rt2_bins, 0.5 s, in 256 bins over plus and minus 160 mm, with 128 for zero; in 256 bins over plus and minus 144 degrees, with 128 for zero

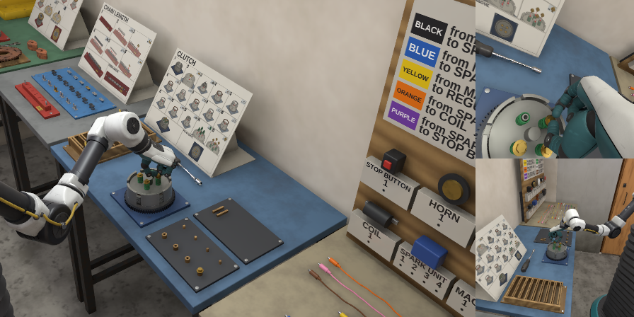R 548 -350 957, 2 7 -100, 60 -80 -4, 0, tips 18 35 107, 19 55 109, 6 45 62, -10 43 56, -22 42 51. Base. Camera -544 -845 1852, 80 20 -57, 28 -96 7

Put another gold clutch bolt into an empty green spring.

0 126 130 128 128 128 90 255 128 125 130 127 131 130 128 128 128 128 128 128 128 128 128 128 128 128
